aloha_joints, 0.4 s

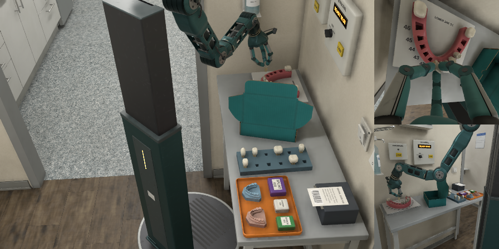R joints -11 23 83 -2 -71 147, 573 30 128, 7 -38 -92, -81 -56 17, 8, tips 0 -12 151, 11 7 152, -11 6 152. Torso joints 818. Base. Camera -745 -1003 1135, 48 60 -63, 74 -67 -7
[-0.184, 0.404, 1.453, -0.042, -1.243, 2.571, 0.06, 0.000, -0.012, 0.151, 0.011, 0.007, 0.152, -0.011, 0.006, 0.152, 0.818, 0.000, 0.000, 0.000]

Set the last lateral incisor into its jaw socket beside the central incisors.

[-0.184, 0.402, 1.430, -0.047, -1.217, 2.581, 0.00, 0.001, 0.000, 0.145, -0.009, -0.004, 0.138, 0.008, -0.001, 0.140, 0.818, 0.000, 0.000, 0.000]
